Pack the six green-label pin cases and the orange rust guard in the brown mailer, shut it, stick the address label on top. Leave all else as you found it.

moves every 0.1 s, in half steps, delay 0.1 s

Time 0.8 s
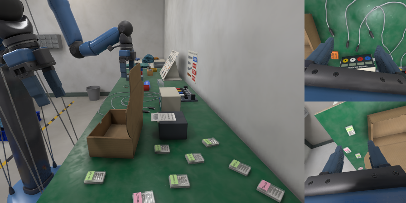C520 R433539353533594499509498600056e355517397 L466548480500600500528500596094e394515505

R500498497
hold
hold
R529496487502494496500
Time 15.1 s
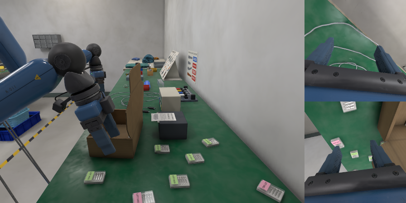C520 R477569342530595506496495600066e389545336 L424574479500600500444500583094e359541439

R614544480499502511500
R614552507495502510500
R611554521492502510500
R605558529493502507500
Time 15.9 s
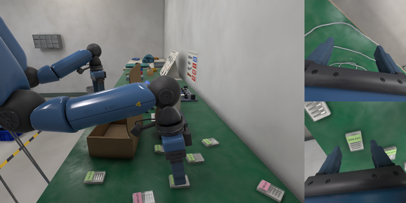C520 R518592343516599501498500600066e428539338 L424574479500600500445500583094e359541439

R496516498
hold
hold
R501500501500500500466
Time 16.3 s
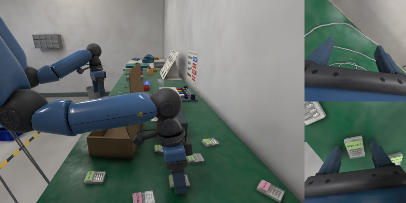C520 R517596343517599500498500600066e428539338 L424574479500600500445500583094e360541439

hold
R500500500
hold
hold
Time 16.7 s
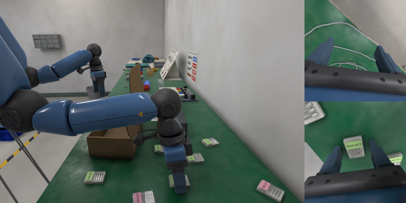C520 R518596343517599500498500600049e428539338 L424574479500600500445500583094e360541439

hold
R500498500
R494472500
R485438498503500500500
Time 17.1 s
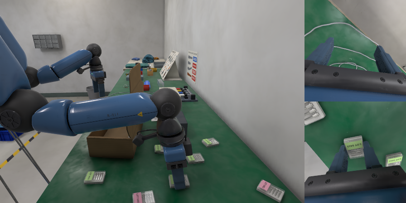C520 R518596343517599500498500600037e428539338 L424574479500600500445500583094e360541439

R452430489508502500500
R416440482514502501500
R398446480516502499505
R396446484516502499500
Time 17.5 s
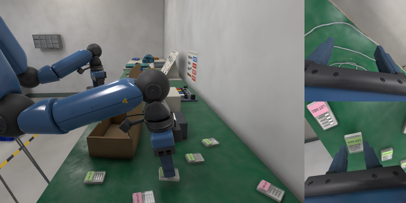C520 R504581341518598507499493600032e414543336 L424574479500600500445500583094e360541439

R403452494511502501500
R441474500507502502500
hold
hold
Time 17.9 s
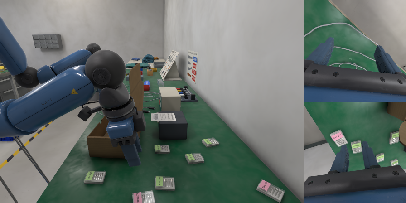C520 R488573339519597514501485599033e403545335 L424574479500600500444500583094e360541439

R528524501494502500524
R552546504490504501500
R562554506486504502500
R563554507486502502500
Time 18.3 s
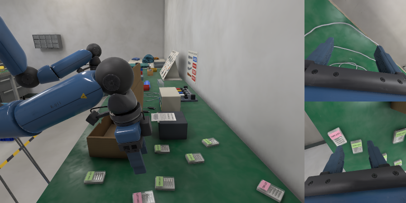C520 R496580340518598509503490599057e410544336 L424574479500600500444500583094e360541439

R558554507487502501500
R546554506490502498500
R527548503493502498500
R511540501
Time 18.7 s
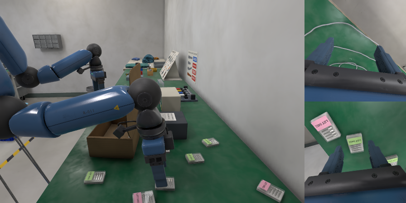C520 R507592341517599500504499600057e418542337 L424574479500600500445500583094e360541439

R503524500
hold
hold
hold
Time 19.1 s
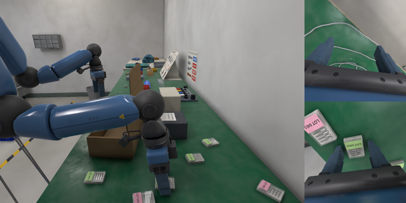C520 R508596341518598499505500600057e418542337 L424574479500600500444500583094e359541439

R499500499500500500475
hold
hold
hold
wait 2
